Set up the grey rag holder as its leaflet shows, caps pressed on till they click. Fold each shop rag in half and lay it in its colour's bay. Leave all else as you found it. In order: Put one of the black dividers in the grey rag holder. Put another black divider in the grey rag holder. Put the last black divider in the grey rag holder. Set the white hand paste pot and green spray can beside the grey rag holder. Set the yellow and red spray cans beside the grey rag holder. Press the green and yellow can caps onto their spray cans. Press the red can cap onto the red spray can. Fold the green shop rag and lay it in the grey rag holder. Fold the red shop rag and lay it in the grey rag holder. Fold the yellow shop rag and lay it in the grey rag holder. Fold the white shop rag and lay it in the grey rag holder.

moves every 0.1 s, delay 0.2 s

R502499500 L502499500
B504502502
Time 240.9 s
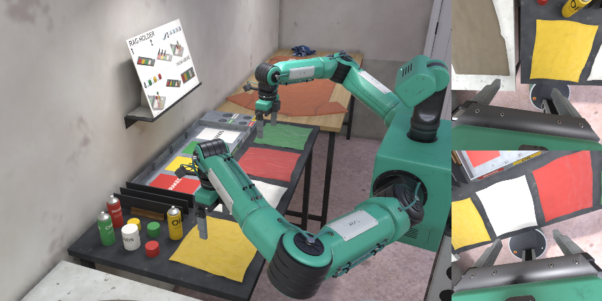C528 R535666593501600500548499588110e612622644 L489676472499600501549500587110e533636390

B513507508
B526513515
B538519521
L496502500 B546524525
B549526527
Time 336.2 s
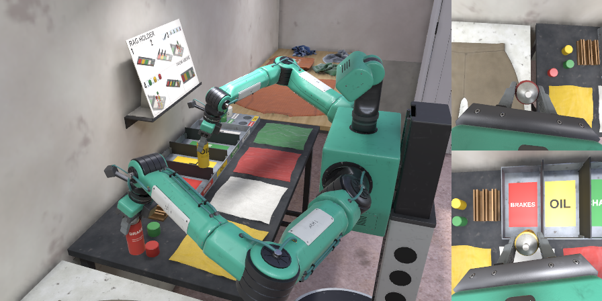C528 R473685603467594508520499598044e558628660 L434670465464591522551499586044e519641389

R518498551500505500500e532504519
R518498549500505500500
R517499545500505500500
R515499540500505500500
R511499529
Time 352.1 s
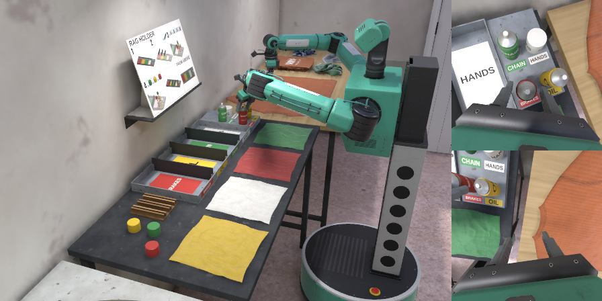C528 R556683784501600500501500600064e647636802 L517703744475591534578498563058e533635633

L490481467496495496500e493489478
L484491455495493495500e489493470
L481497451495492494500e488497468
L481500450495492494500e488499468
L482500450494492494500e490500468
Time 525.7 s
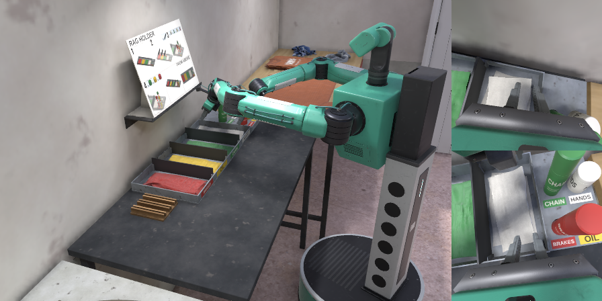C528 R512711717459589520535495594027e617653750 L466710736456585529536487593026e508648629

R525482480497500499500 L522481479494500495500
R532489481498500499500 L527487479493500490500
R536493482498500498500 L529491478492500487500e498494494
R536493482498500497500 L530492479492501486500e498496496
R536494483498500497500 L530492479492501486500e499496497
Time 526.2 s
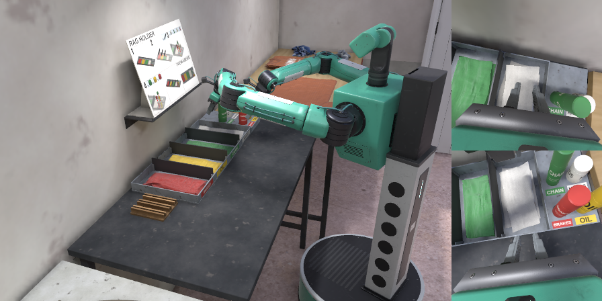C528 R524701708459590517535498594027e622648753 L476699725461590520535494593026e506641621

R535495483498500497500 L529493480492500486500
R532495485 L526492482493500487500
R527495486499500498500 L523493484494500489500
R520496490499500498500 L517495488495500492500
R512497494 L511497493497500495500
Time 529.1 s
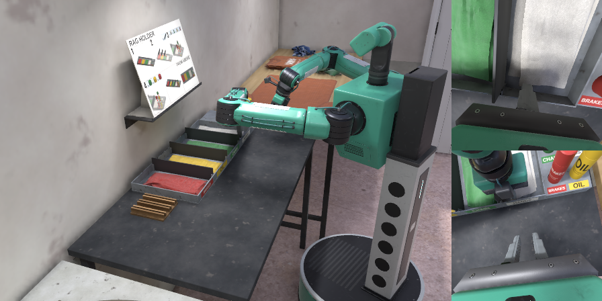C528 R549697697465593513535500594027e630643758 L512724703501600501535498594000e501652611

L501501500
L501501500
L501502500
hold
L501500500
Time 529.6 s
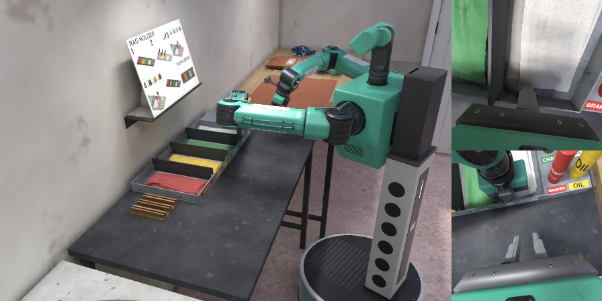C528 R549697697465593513535500594027e630643758 L512728703501600501535498594000e501654611

hold
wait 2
L500499498
L498499496
L497499495
L498499495
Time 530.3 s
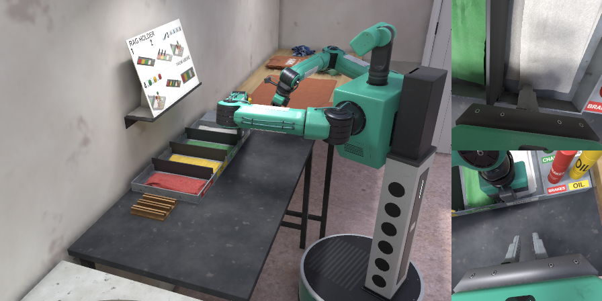C528 R549697697465593513535500594027e630643758 L512728703501600501535498594000e501654611

L498499496
L497499496
L497499495
L498499495
L498499495
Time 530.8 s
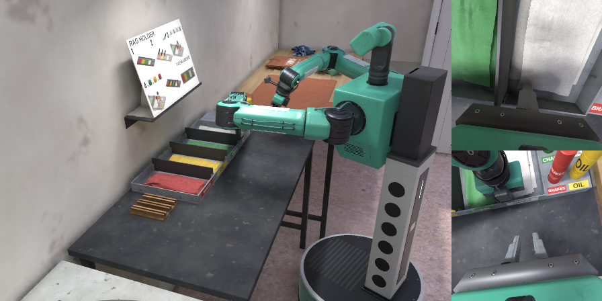C528 R549697697465593513535500594027e630643758 L510728701501600501535498594000e500654609

L498499496
L498499496
L498499496
L499499497
hold
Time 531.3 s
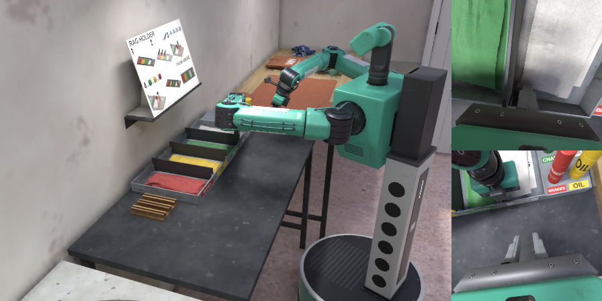C528 R549697697465593513535500594027e630643758 L508728698501600501535498594000e500654606

hold
L501496500
L501494500
L501490500
L501486500e501493502
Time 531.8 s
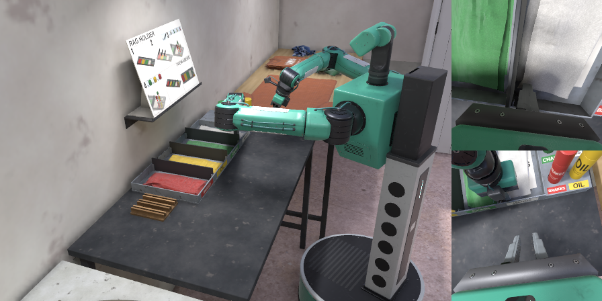C528 R549697697465593513535500594027e630643758 L508728698501600501535498594000e500654606

L500478501e502487504
R501499500 L501472502
L500467503
L498466503
L495465504
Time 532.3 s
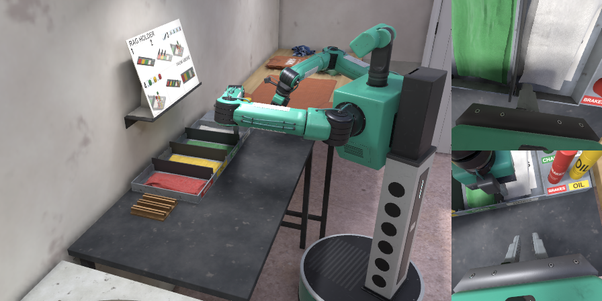C528 R549697697465593513535500594027e630644758 L508717698501600501535498593000e500649605

L492463506
L490464506e504485508
L491467506e504486507
L493475504e504489508
L496485503
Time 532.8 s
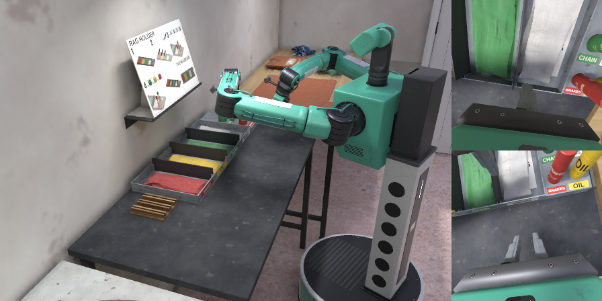C528 R549697697465593513535500594027e630644758 L503698701501600501535498594000e501641607

L499493501
hold
hold
hold
R503499500500500500540 L503498496500500500540
R505498502499500499540 L507497490500500500540
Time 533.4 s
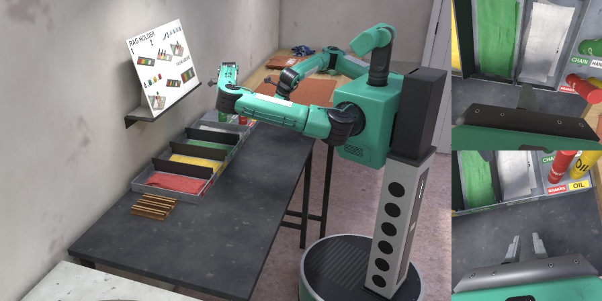C528 R549697697465593513535500594027e630644758 L501693702501600501536498593000e502638608

R508497503499500499540 L512495482500500500540
R511496505499500498540 L517494475500500500540
R514495507499500497540 L520493469500500500540
R516495508499500497500 L523492465500500500540
R518495508499500497500 L523492462499500500526e497494470
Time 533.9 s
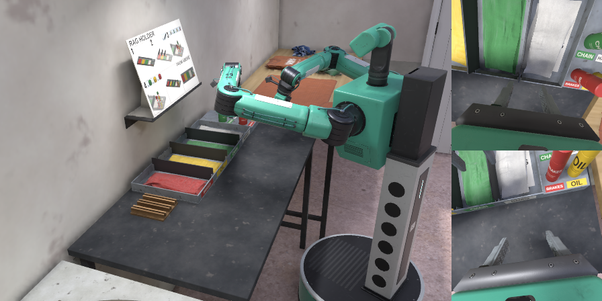C528 R551696698467594512535500594092e632643760 L506692695501600501535498593065e501637601

R519494509499500497500 L522492461
R519494510498500497500 L520493460
R518495509498500496500 L517495459500500499500
R518495509499500496500 L515496458
R518494509499501497500 L514497457
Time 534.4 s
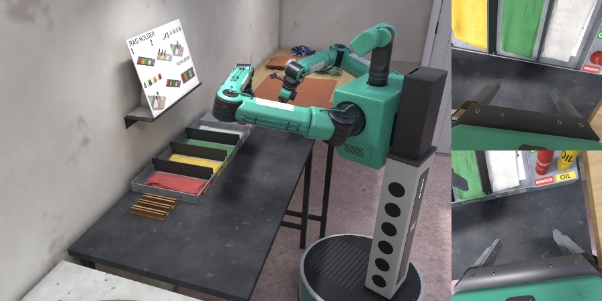C528 R560693703472596510535500594110e641642764 L518688675500600501536499593110e500635583

R519494509499500497500 L513497457e503503462
R519494509499500497500 L513497458e505502463
R518494509498500497500 L514496458
R517495509498500496500 L513496458
R516496507 L512497462
